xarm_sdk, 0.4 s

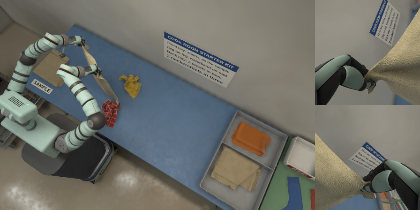R 456 -179 554, 17 -11 -98, 85 -49 20, 0, tips 9 34 105, 18 39 104, 4 44 106. L 570 15 555, 28 6 -96, -82 53 -21, 0, tips 12 -32 105, 19 -43 106, 4 -41 105. Base. Camera 119 -814 1707, 28 19 -94, 51 -86 -2
right.set_servo_cartesian([456.4, -179.2, 554.3, 168.2, 0.3, 59.8])
right.set_gripper_position(0)
right.move_thumb(9.2, 34.2, 105.3)
right.move_index(18.2, 39.0, 104.4)
right.move_middle(4.1, 44.1, 106.1)
left.set_servo_cartesian([569.5, 15.0, 555.1, -167.6, 11.7, -120.0])
left.set_gripper_position(0)
left.move_thumb(11.9, -31.6, 105.2)
left.move_index(18.5, -42.7, 105.7)
left.move_middle(3.5, -41.5, 105.5)
base.move(0.0, 0.0, 0.0)

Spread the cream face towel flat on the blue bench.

right.set_servo_cartesian([457.0, -183.9, 553.5, 168.3, 0.3, 59.8])
right.move_thumb(17.8, 73.3, 82.2)
right.move_index(14.2, 17.3, 90.5)
right.move_middle(4.1, 29.0, 97.6)
left.set_servo_cartesian([570.0, 10.6, 555.0, -167.7, 11.8, -120.0])
left.move_thumb(18.3, -69.7, 83.4)
left.move_index(14.4, -17.4, 90.6)
left.move_middle(4.1, -29.4, 98.0)
base.move(-0.1, -120.2, -0.2)
